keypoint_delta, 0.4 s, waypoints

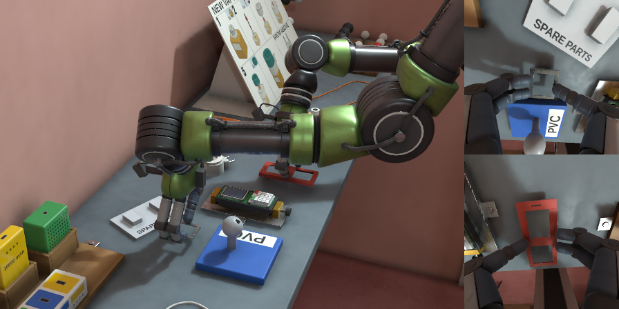R 132 685 1146, 0 100 0, 35 0 94, 38, tips 0 -27 129, 12 27 131, -12 27 131. L -71 688 944, 0 100 0, 36 0 93, 29, tips 0 24 129, 12 -23 131, -12 -23 131. Camera 712, 1 49 87, 100 -2 0

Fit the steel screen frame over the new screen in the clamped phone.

R558470524449488507435497479t500509497i500493498m500493497 L546468562498500478508498506t500492497i500505498m500507498
